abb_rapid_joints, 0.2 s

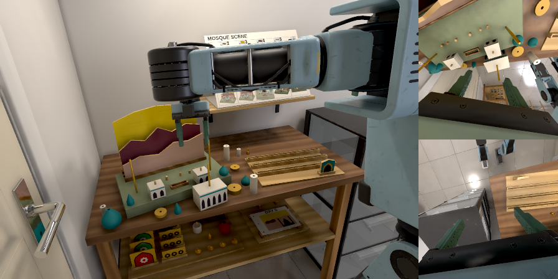R joints 100 38 -82 125 -86 96 -93, 341 -132 279, 0 0 -100, 0 100 0, 110. L joints 94 73 -93 93 -89 100 -2, 364 496 186, -33 5 -94, -37 -93 8, 70. Torso joints 506. Base. Camera -337 633 513, 88 -23 -41, -28 -96 -5
T_ROB_R: MoveAbsJ [99.9,38.2,-82.1,125.0,-85.9,96.5,-93.0], vmax, fine, tool0;
T_ROB_R: g_MoveTo 110.0;
T_ROB_L: MoveAbsJ [94.0,73.1,-93.4,93.2,-88.6,100.1,-2.2], vmax, fine, tool0;
T_ROB_L: g_MoveTo 69.6;
Set_torso [506.0];
Set_base [0.0,0.0,0.0];

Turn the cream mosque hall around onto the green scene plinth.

T_ROB_R: MoveAbsJ [100.0,38.2,-82.0,125.0,-85.9,96.5,-93.0], vmax, fine, tool0;
T_ROB_L: MoveAbsJ [92.5,72.8,-95.7,92.7,-86.5,98.7,6.1], vmax, fine, tool0;
T_ROB_L: g_MoveTo 102.4;
Set_base [0.0,0.1,0.0];
